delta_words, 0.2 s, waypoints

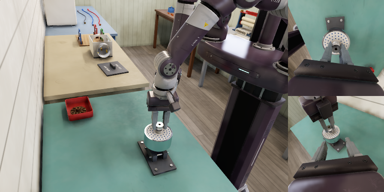R 92 425 701, -27 57 -77, -94 -1 33, 60. L 80 469 580, 0 100 0, -99 0 -11, 27. Base. Camera 620, 3 52 85, 100 -6 0

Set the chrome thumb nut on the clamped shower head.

R right 0 tipaway 0 L down 2 cw 27 close 26
